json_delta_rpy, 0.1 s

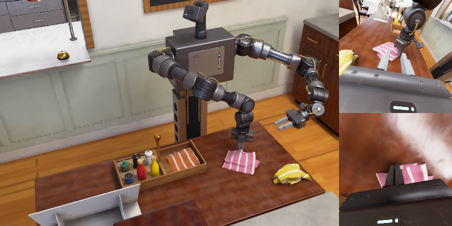R 484 51 18, 2 -2 -100, 62 79 0, 2. L 543 223 165, -7 -96 -26, -100 7 0, 31. Base. Camera 1726 -731 1272, -78 25 -57, 33 94 -4

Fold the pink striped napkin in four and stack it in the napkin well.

{"right": {"position": {"x": 0.5, "y": -1.2, "z": 8.1}, "grip": 0.04}}
